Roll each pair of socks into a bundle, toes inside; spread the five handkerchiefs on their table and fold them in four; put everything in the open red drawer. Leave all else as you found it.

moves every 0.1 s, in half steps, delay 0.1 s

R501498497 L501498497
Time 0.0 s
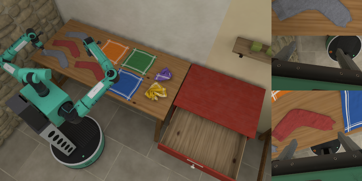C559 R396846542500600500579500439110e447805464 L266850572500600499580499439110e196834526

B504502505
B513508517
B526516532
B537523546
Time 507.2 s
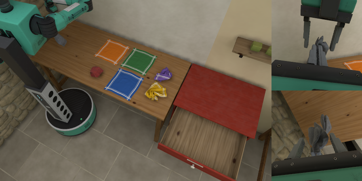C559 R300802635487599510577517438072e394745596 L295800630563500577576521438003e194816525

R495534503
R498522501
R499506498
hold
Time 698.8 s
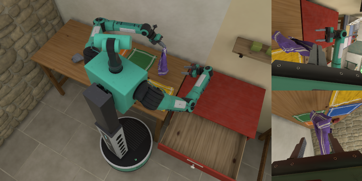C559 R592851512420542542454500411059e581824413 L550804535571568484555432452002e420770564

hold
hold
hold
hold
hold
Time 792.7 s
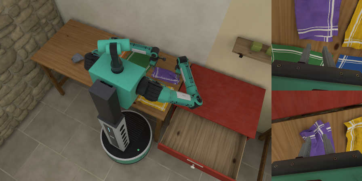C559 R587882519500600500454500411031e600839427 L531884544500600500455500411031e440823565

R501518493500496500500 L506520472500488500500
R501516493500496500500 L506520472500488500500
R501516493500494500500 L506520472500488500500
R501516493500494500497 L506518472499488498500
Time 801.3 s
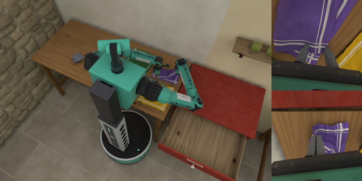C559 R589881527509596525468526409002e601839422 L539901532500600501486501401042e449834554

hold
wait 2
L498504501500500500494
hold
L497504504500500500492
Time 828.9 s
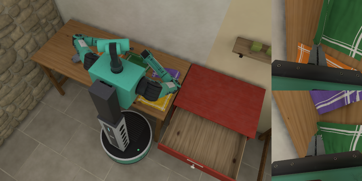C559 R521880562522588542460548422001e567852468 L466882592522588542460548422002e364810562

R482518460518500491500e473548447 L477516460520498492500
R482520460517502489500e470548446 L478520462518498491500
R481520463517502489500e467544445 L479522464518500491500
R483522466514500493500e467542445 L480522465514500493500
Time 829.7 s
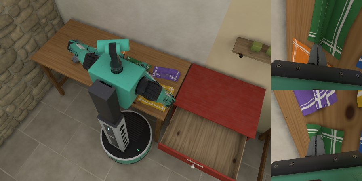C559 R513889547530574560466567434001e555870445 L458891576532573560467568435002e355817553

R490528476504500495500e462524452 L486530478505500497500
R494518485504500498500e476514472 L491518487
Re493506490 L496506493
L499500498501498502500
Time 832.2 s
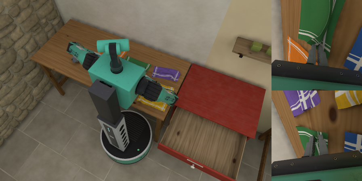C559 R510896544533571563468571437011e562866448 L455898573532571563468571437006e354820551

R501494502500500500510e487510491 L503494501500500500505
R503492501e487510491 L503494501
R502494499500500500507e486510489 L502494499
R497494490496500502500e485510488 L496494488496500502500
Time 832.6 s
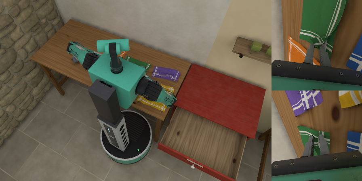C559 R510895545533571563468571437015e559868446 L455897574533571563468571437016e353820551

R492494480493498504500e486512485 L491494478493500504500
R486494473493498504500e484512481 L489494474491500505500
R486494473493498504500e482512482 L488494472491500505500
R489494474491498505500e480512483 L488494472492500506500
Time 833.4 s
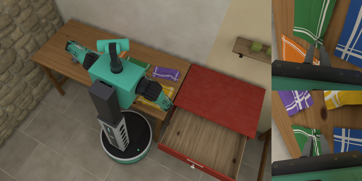C559 R506893537527579555466562429019e551873438 L451895566528578555464562430016e351816550

hold
hold
hold
hold
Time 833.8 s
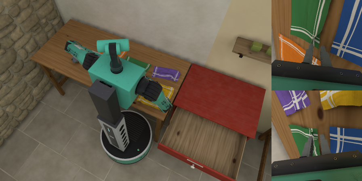C559 R505893534525581553466559426019e550874437 L450895563527581553463559428019e350816550

hold
R505492504488502506497 L505492509486500507497
R511484512473504514496 L512484519472500515496
R514480518466504517500 L516480523468502516500
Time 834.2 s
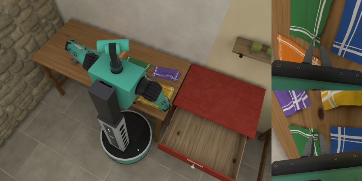C559 R505892534524583550465555425016e549874439 L450894564525583550462556426019e351815551

R514482515466502517500e487488554 L514482522468502516500
R513480512468502516500e487484554 L513480520469500518500e534476532
R511480512470502515500e484484553 L514480518469500518500
R514492518472502515497e485484550 L514492520470500515500
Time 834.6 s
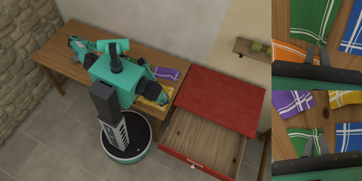C559 R508888539512596524457527414015e545871450 L454890571512596525456528415015e357810558

R516508523473502514497 L515506524473500514500
R515514526475500513500 L515512526475500513500
R515516524479500511500 L515514524477500512500
R508520516488500506500 L510520515486500507497
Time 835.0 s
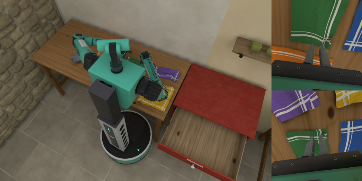C559 R512890544502600504455504411012e542868460 L457891576502600504454505411015e366810563

R505526506 L505528504496500502497
R502530499 L502530499
R501528497 L500528500
R499518494 L498516492
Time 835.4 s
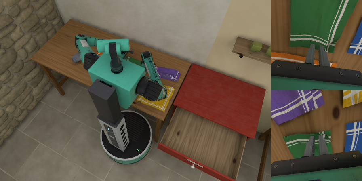C559 R512896546500600500454500411012e541867461 L458898578500600500454500411012e370813564

R495506487 L494506483
R491500482 L492500480
R491500482 L491498478
R493500481 L490498480
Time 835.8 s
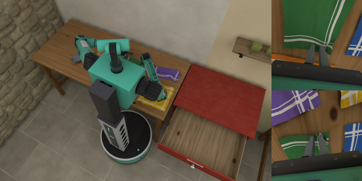C559 R511898544500600500455500411012e541869459 L456900575501600500454501411012e369814564

R494498483e505502493 L490500480
R494500483 L492500480
R494500483 L492500480
R495504487 L494504485
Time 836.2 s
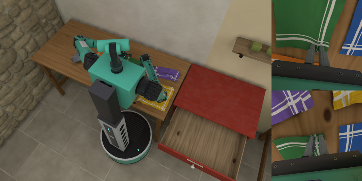C559 R509898541501600500454500411012e541870457 L454900571501600501454501411012e367814562

R497508490 L497508490
R500508496
R501502497
hold
R501498497500500500504 L499498498500500500505
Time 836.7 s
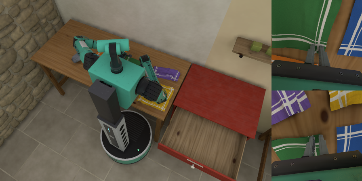C559 R509899539501600500454501411012e541870455 L453901570501600501454501411012e366814562

R501482497 L499482498
R501462497500500500507 L501462497500500500503
R499450498 L501452497
R501454497 L498454496
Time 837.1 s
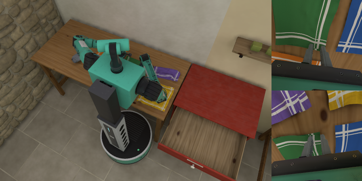C559 R509894539501600500455501411020e541870456 L453896570501600501454501411020e365813562

R501472497 L501470497
hold
hold
hold
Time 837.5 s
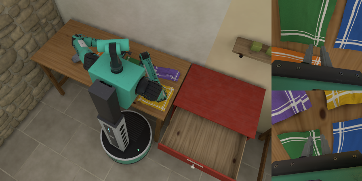C559 R509889539501600500454500411020e540869458 L453891570501600501454501411020e364810562

hold
B500505500
B500513501
B500521502
L494500501500500500500 B499530502
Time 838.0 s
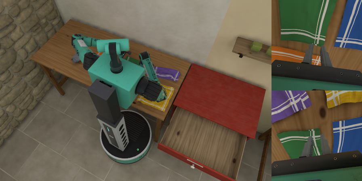C559 R507889540500600500455500411020e538869459 L452891571500600501454501411020e362810563

B499538502
B499546503
B499552504
B498557504
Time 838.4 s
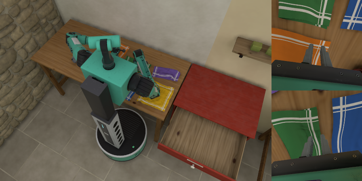C559 R495889547500600500455501411020e524869468 L439891577500600501455501411020e347810570

B498561504
B498564505
B499567505
B499568505
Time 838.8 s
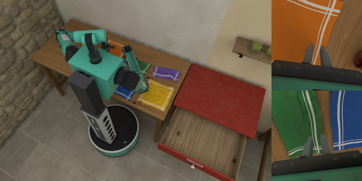C559 R467889562501600500456501410020e500869481 L411891591500600501456501410020e321810581

B498568505
B498566505
B498564505
B499560504
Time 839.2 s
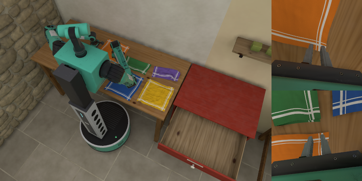C559 R439889576501600500458500409020e473869496 L382891605501600500458501409020e293810594

B499555504
B499550504
B499543503
B499535502
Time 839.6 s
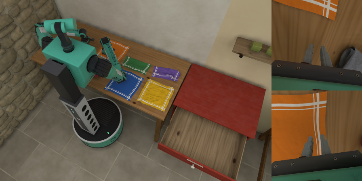C559 R415890588501600500459500409020e451869508 L358891616501600500459501409020e270810604

B499527502
B499519502
B500510501
hold
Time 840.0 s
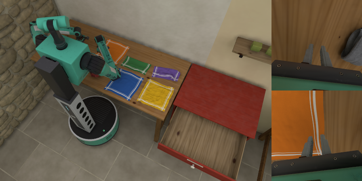C559 R404889593501600500459500409020e439869514 L347891621501600500459501409020e258810608

R504498498
hold
hold
hold
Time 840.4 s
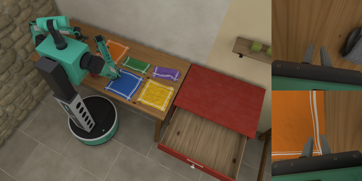C559 R403889594500600500460500409020e439869515 L346891621500600501459501409020e257810609

R536494513 L535494516500500500503
R574490530500502500503 L573490532500502500504
R588490536 L589488538
R580492533 L583490539
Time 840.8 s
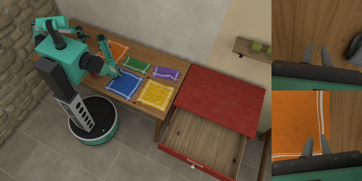C559 R410888597501600500459501409023e442868516 L353890625501600500459501409024e264812612

R572490531 L574490534
R569490530502502499504e539476518 L570490532500502500504
R568492528 L569492530
R568494528500502500500 L567492531502502499500
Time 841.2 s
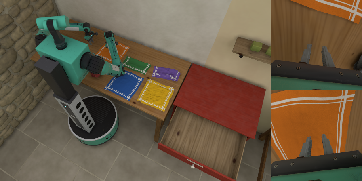C559 R425887604500600500459500409027e450863520 L368889633500600500459500409028e280815618

R563494526 L565494530
R560494525500502500504 L559494528500502500503
R555496524 L555494524e564496510
R551496521 L552496523
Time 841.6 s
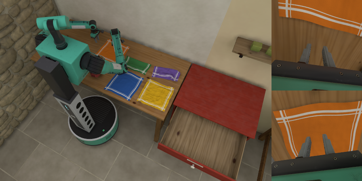C559 R441886611500600500457500410031e456859523 L384888641500600500457500410031e294816621

R548496520502502499500 L548496523502502499500
R543496518502502499503 L545496522502502499504
R539496518 L541496519
R535496516500502500500 L535496516500502500500
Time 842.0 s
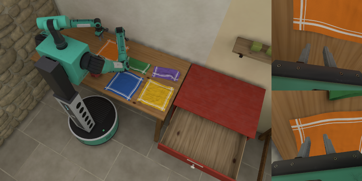C559 R450886616500600500456500410034e460855526 L393888646500600500456500410035e306816622

R533498512 L532498515
R530498514500502500504 L530498514500502500503
R524498512 L524498512
R519498511 L519498511
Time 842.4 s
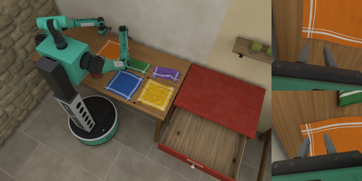C559 R459885620500600500455500411038e462851529 L402887650500600499455499411038e315816622

R517502507 L515502508
R514508506 L515508508
R513516507 L513516509
R510522506e504494507 L512522505
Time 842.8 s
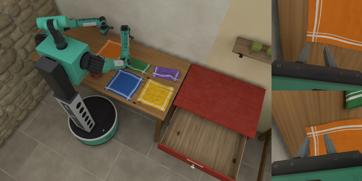C559 R463886623500600500455500411038e463849531 L406889653500600500455500411038e320816621

R509526504e503496505 L508526503
R506524504e498496505 L505526502
R503514501 L503514501
hold
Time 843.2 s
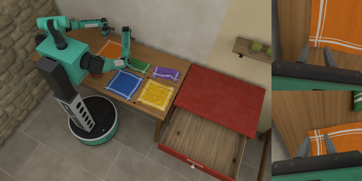C559 R465892624500600500455500411038e463849531 L408894654500600500455500411038e324819620

hold
hold
L499498498
R499500498 L499500498
R497506499 L501508497
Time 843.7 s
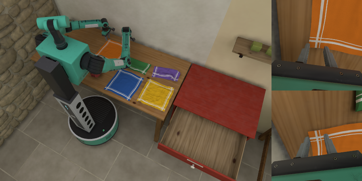C559 R465893624500600500455500411038e463849531 L408895654500600500455500411038e324819619

R496514500 L503514496
R496518500 L503518496
R496520500 L503518496
R496520500 L503518496
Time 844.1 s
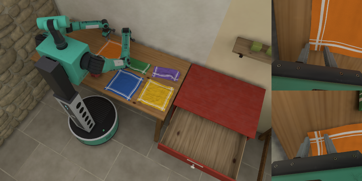C559 R465896625500600500455500411038e462850531 L409899654500600500455500411038e325820619

R496516500 L501518497
R497510499
L498504496
hold
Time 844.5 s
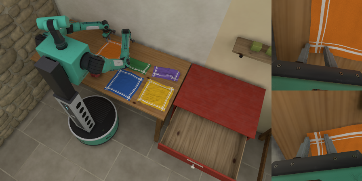C559 R464899625500600500455500411038e461850531 L409901654500600500455500411038e327822618

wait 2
R498504496500502500493 L499504498500500500494
L498504496
R497504495500500500494 L497504495500500500496
R496504493 L496504493
